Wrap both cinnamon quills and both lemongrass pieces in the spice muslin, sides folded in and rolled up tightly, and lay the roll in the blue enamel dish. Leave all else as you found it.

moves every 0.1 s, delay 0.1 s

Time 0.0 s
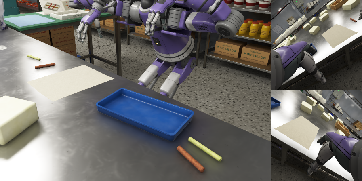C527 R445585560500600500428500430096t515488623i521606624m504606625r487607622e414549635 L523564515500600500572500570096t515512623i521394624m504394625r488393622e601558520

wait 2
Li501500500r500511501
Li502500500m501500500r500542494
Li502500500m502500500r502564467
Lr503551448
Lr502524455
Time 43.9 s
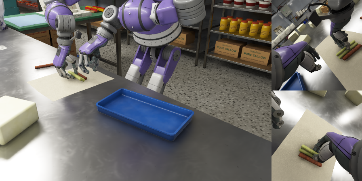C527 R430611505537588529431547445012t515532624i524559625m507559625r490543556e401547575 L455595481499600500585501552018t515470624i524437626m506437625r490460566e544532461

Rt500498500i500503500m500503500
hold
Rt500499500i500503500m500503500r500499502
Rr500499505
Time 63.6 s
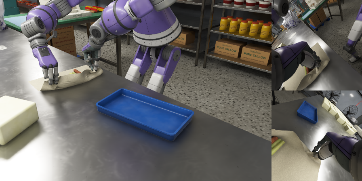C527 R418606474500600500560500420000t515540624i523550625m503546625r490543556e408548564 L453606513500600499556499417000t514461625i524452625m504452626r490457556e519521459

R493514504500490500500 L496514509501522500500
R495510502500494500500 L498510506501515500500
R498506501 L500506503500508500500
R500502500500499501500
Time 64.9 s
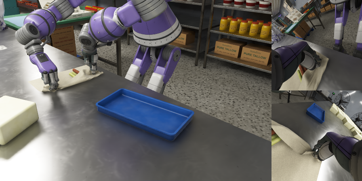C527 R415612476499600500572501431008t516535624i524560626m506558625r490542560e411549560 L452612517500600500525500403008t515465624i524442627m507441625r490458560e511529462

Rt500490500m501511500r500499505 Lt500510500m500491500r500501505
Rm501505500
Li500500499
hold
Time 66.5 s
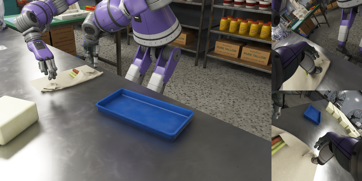C527 R411600484499600500564501423037t515521624i524573626m507572625r490540566e401546573 L454600514500600499540499409037t515479624i524428625m506427626r490460566e519519459

R480490553500519499500 L510489479500469500500
R490493551500518499500 L496491479500470500500
R501496550500517500500 L478495478501471500500
R511499550500516500500 L461498477501473500500
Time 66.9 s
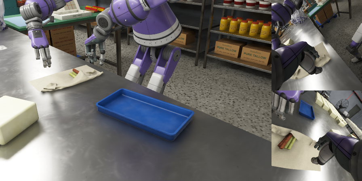C527 R403596504500600500541500409037t515521624i524573626m507572625r490540566e393544599 L458595506500600499575499434037t515479624i524428625m506427625r490460566e532513457

R518501551500516499500 L451499476500473500500
R522503548501514499500 L446500479499475500500e464509503
R525504544501513499500 L443502481500477500500e459510505
R526505535500510499500 L442504488500482500500e454512509
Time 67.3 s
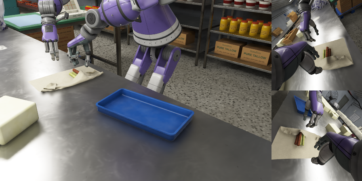C527 R409596525500600500520500402037t515521624i524573626m507572625r490540566e394542622 L440595496501600500594499466037t515479624i524428625m506427626r490460566e523516458

R527507524500507499500 L443507495500487500500e452512513
R529508516500505500500 L441509501499491501500e449512517
R530509512501504500500 L441511504499494501500e448513522
R529509510501503500500 L443511505500495500500e450513525
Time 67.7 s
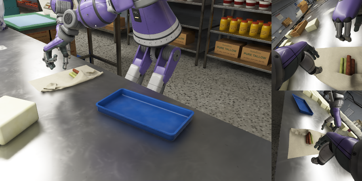C527 R421598536500600499508499400037t515521624i524573626m507572625r490540566e397542632 L416597493501600500599499485037t515479624i524428625m506427626r490460566e504520463

R528508509500502499500 L444510506500495500500e452513529
R523508507500502499500 L454510506500496500500e461513528
R517505505 L465506505499497501500
R510503503500501500500 L479504502
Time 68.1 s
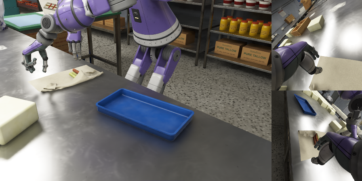C527 R432601540500600500504500400037t515521624i524573626m507572625r490540566e399547633 L395601495501600500600499492037t515479624i524428625m506427626r490460566e485525474

hold
R501500500 L498500501
hold
L500500500
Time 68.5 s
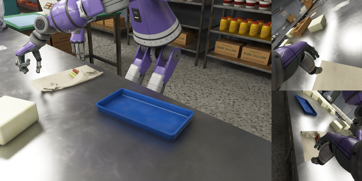C527 R434602541500600500504500400037t515521624i524573626m507572625r490540566e400548633 L389602496500600499600499493037t515479624i524428625m506427626r490460566e481527478

hold
R500500500
R501503500 L501503500
R503508500 L501508501501500500500
R505515499501501500500 L502515501
R507520499 L503521501501501500500
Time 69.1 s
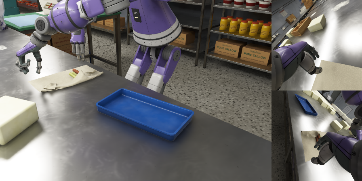C527 R435604541500600500504500400037t515521624i524573626m507572625r490540566e401549633 L389603496500600500600500493037t515479624i524428625m506427626r490460566e481528478

R506522499501501501500 L503523501
R503519500500501501500e503507498 L501518501500501500500
R501514500e502504498 L501514501
R500508500 L500509500
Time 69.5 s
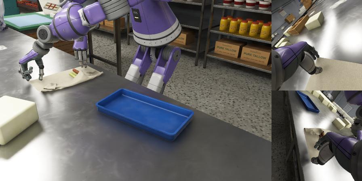C527 R437612540500600501502501400037t515521624i524573626m507572625r490540566e403554631 L390612497501600501600499492037t515479624i524428625m506427626r490460566e481533479

R500505500 L500505500
Lt500499500
Ri500501500
Rm499501500
hold
R499505500t500505500i500495500m500495500 L501505500t500495500i500504500m500505500
R499505498m500495500 L502505500
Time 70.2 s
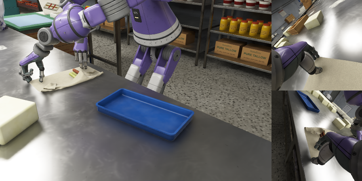C527 R437613540500600500502500400036t515521624i523572625m506572625r490540566e403554631 L390613497500600500600500492037t515480624i524428625m506428625r490460566e481534480

R499505497 L504505499
R499505497t500505500i500495500m500495500 L504505499t501495500i500504500m500505500
R499505497i500496500 L504505499t501495500
R499505497t500505500i500496500m500495500 L504505499i500504500m500504500
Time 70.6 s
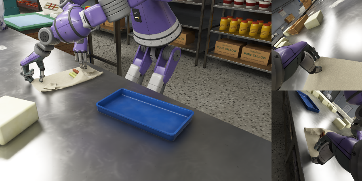C527 R437613539500600500502500400029t515523624i523567625m506567625r490540566e403555630 L391613497500600500600500492028t514476624i524432625m506434625r490460566e481534479

R499505497t500506500i500496500m500495500 L505505499t501496500i500504500m500504500
R499505497i500496500m500495500 L505505499t500496500m500504500
R499505496t500507499i500496500m500495500 L504505499t500497500i500503500m500504500
R499505496t500508499i500495500m500495500 L504505500t500497500i500503500m500504500e501498499
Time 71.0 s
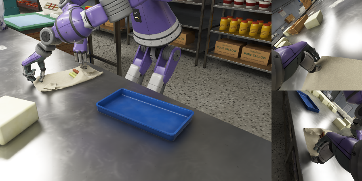C527 R437613538500600501502501400022t515524625i523562625m506560625r490540566e403556628 L393613496500600500600500492017t515470624i524438625m506439625r490460566e483534478

R499505496t500508499i500496500m500495500 L505505500t500497500i500503500m500504500
R500505496i500496500m500495500 L505505499i500503501m500504501
Rt501506500i500496500m500495500 L504505499t501498501i500503501m500504501
Rt501506500i501496500m500495500 Lt501498501i500503501m500504501
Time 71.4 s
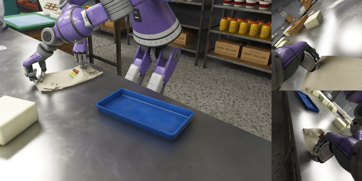C527 R437613536500600501502501400011t514529624i523556625m506554625r490540566e403556627 L394613496500600500600500492007t514465623i524442625m506444625r490460566e483533477

Rt501507500i500496500m500495500 Lt500497500i500505500m500505500
Rt501508500i500496500m500495500 Lt500495500i500505500m500505500
Rt501508500i500496500 Lt500495500i500505500m500505500
Rt501508499i500496499 Lt500495500i500505500
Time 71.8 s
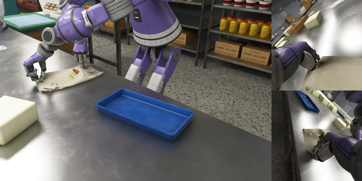C527 R437613536499600501502501400002t514533625i524551625m506548625r490540566e403556627 L395613496500600500600500492000t515464624i524448625m506451625r490460566e484533477

Rt501510499i500496499 Li500505499m500501500
Rt501511499 Lt501490497i499505498m499505497r500500499
Rt502513496i499498499m500495497 Lt501482494i498506498m499509496r500500497
Rt503521493i497493497m499492495r500500497 Lt502477491i496509496m498511494
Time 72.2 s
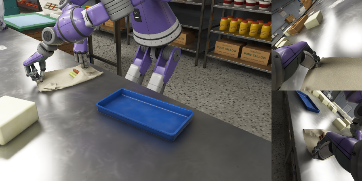C527 R437613536499600501502501400000t514535626i524548625m506548626r490540566e403556627 L395613496500600500600500492000t515463625i524452625m507451626r490460566e484533477

R498506499t503527490i496491496m498489494 Lr500500497
Rr500500497 Lr500500497
Rr500500497
Lr500500497
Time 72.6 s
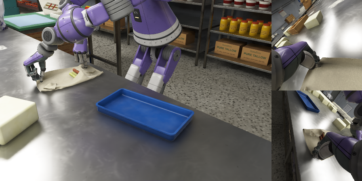C527 R437613536499600501502501400000t514536626i522547625m508548626r490540563e403556626 L395613496500600500600500492000t515463625i523451625m508452626r490460561e484533477

Rr500500497 Lr500499497
Rr500501497
Lr500499498
Rr500501497 Lr500499498
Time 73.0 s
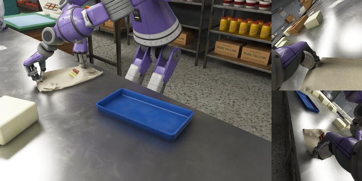C527 R437613536499600501502501400000t514536626i522547625m508548626r490540559e403556626 L395613496500600500600500492000t515463625i523451625m508452626r490459558e484533477

Rr500501498
Lr500499499
Rr500501499 Lr500499499
Rr500501499
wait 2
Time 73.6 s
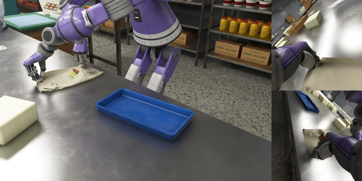C527 R437613536499600501502501400000t514536626i522547625m508548626r490543556e403556626 L395613496500600500600500492000t515463625i523451625m508452626r490457556e484533477

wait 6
R499503500 L501503500
R499500500 L502500499
R500495499 L502495499
R501489498 L502489499
R501488498 L501487500
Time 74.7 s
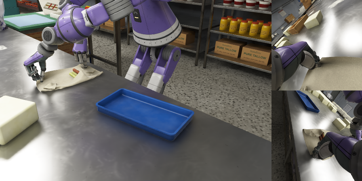C527 R437612535500600501502501400000t514536626i522548625m508549626r490543556e403556626 L395612496501600500600499492000t515463625i523451625m508451626r490457556e484532476

R501492498 L501491500
R500497499
hold
hold
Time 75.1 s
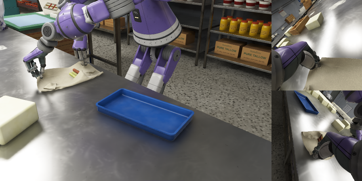C527 R438608535500600501502501400000t514536626i522548625m508549626r490543556e402556625 L395608496500600500600500492000t515463625i523451625m508451626r490457556e485530475

hold
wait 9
R501499499500495500500 L501499500500503500500
R502497497500490500500 L503498499500508500500
R503495493500482500500 L505496497500514500500
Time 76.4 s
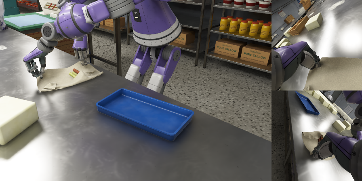C527 R438608534499600500506500400000t514536626i522548625m508549626r490543556e402555625 L396608496501600500599499489000t515463625i523451625m508451626r490457556e485530475

R505494491500475499500 L506494496500519500500
R506493489500470499500 L507493496500522500500
R506494489500469499500 L508494496500524500500
R507495488500468500500 L509496496500523500500
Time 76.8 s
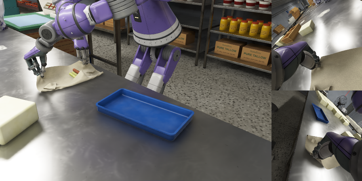C527 R440605530500600500546500411000t514536626i522548625m508549626r490543556e396549617 L399605494501600500591499459000t515463625i523451625m508451626r490457556e488532473

R508497488500468500500 L508498495500522500500
R510502489500468499500 L507503494499519500500
R512506489500467499500 L506507494500518500500
R511511491500469500500 L505511493500515500500
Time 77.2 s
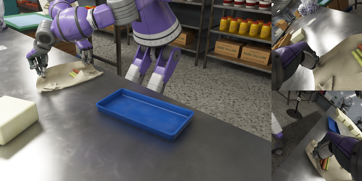C527 R443606526500600500576500435000t514536626i522548625m508549626r490543556e394547608 L401606492500600500578500438000t515463625i523451625m508451626r490457556e489536474

R511515493500471500500 L504515492500513500500
R507514496500478500500e504504476 L503514493499509500500
R505510498500485500500 L502511496499506500500
R502505500500493500500
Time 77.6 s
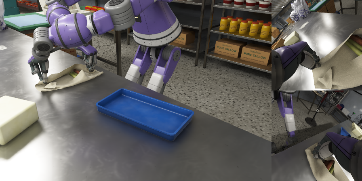C527 R447611523500600500594500467000t514536626i522547625m508549626r490543556e396550596 L403611490500600500567500426000t515463625i523451625m508451626r490457556e486540478

R501502500500498500500 L500502499
hold
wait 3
Rt504525491m497489494 Li498509496
Rt503516494i501498499m498497496r500499502 Lt502487495i500502499m498503497r500501502
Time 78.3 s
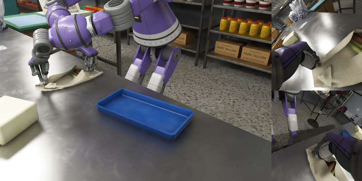C527 R447612523500600500596500471000t514536626i522547625m508549626r490543556e396550594 L403612489500600499566499425000t515463625i523451625m508451626r490457556e485541479

Rt502499498i502512502m499511500r500498506 Lt501503498i501488501m499489499r500502506
Rt501487499i501520501m499519499r500499507 Lt500514500i501480501m499483500r500501507
Rt501483499i500522500m499517499r500500507 Lt500518500i501481500m499479500r500500507
Rt500486500m499514499r500499505 Li500486499m499486500r500501505
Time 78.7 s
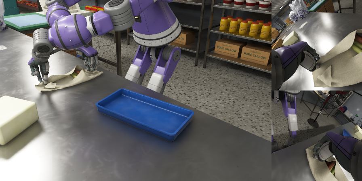C527 R447612523500600500596500471015t515531625i524561626m507562626r490541562e396550594 L403612489500600499566499425016t515469624i524437626m507438625r490459562e486541479

Rm499506500 Lt500506500
Ri500502500 Lt500501500i499498500
hold
hold
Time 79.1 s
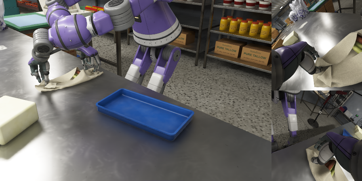C527 R447612523500600500596500471035t515521624i524572625m506571625r490540566e396550594 L403612489500600499566499425035t515478624i523428625m506428625r490460566e486541479

Rt500501500
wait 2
R500499500 L500499500
R500496500 L500496500
R500487500 L500487500e501490494
R500479500500502500500 L500479499500498500500
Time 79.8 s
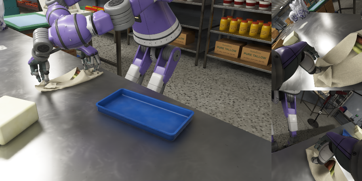C527 R447609523500600500596500471034t515522624i524572625m506571625r490540566e396549594 L403610489500600499566499425034t515478624i523429625m506428625r490460566e486540478

R501476500500508500500 L500476497500492500500
R502480500500516500500 L501478496500484500500
R503488500500524500500 L502485495500476500500
R503495499500529500500 L502492493501471500500e517480484
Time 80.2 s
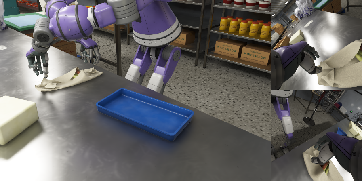C527 R448602523500600500590500456034t515522624i524572625m506571625r490540566e394546596 L403601488500600499577499436034t515478624i523429625m506428625r490460566e489535473

R503499499500533500500 L503497493501468500500
R503500499500534500500 L502497492501467500500
R504501500500533500500 L502498494501467500500e506482494
R503501500500532500500 L502498493501467500500e506493496
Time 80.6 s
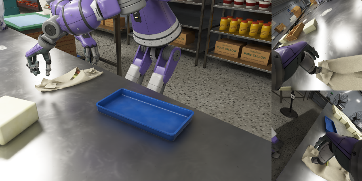C527 R449601523500600501562501421034t515522624i524572625m506571625r490540566e395548603 L404600485501600500597499475034t515478624i523429625m506428625r490460566e495526468

R503501499500532500500 L502499493500467500500e505502498
R503501499500534500500 L502499492500466500500e503506499
R503501499500534500500 L501497491500466501500e500507501
R503500499500534500500 L502497491500466501500e496507503
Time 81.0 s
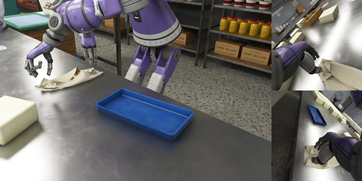C527 R450602523500600501520501402034t515522624i524572625m506571625r490540566e399556606 L405600482501600501598499521034t515478624i523429625m506428625r490460566e497525467

R503500499499533501500 L502497492500468501500
R504501499500533501500 L502499494500470500500
R504501499500533500500 L501499496500477500500
R503501499500533500500e527524480 L500499497500486500500
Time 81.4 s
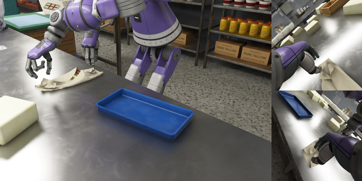C527 R452602522501600500473501404034t515522624i524572625m506571625r490540566e408567603 L406599479500600501579500561034t515478624i523429625m506428625r490460566e495528468

R503501499500532501500 L500500498500493500500
R504501499501530501500
R503501500501524500500
R502501500501517500500
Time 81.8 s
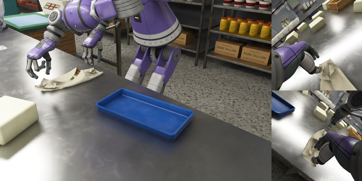C527 R453602522501600500435501424034t515522624i524572625m506571625r490540566e419576595 L406599478500600501573500568034t515478624i523429625m506428625r490460566e493529469

R501501500500508501500
hold
hold
hold
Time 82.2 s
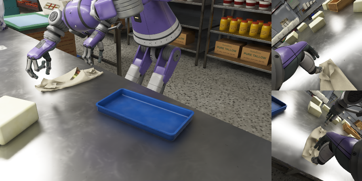C527 R453602522500600500427500432034t515522624i524572625m506571625r490540566e424579592 L406599478500600501573500568034t515478624i523429625m506428625r490460566e493529469

R500505500
R499512501e497499505
R499518502
R498521502
R499520502
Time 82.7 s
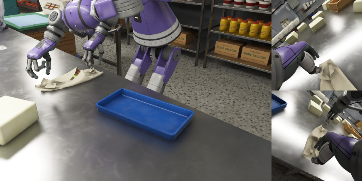C527 R453606522500600500427500432034t515522624i524572625m506571625r490540566e423579594 L406599478500600501573500568034t515478624i523429625m506428625r490460566e493529469

R500516501
R500512500
R500507500
R500505501
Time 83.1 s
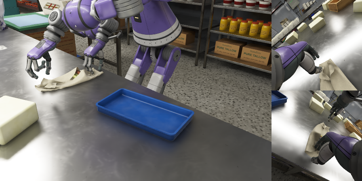C527 R453613523500600500427500432034t515522624i523571625m506571625r490540566e424580597 L406598478500600501573500568034t515478624i523429625m506428625r490460566e493529469

hold
hold
R499504500t500504500i500496500m500496500
R498504499
R497504498
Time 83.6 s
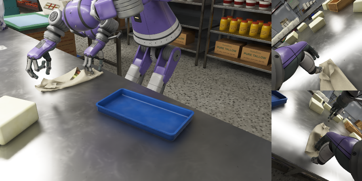C527 R453613523500600499427500432032t515523624i523570625m506570625r490540566e424580598 L406599478500600501573500568034t515478624i523429625m506428625r490460566e493529469

R497504498t500504500i500496500m500496500
R497504498t500505500
R497504498i500497501m500496501
R497505498t500506500i500497501m500496501
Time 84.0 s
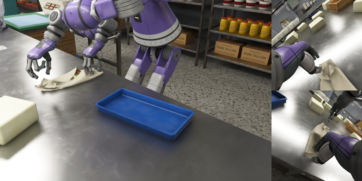C527 R452613522500600500427500432025t515524625i523565625m506564625r490540566e423580597 L406598478500600501573500568034t515478624i523429625m506428625r490460566e493529469

R497505498t500507499i500496500m500496500
R497505498t500506499i501496500m500496500
R497505498t500507499i501496500m500496500
R497504498t500505500i500497501m500496501
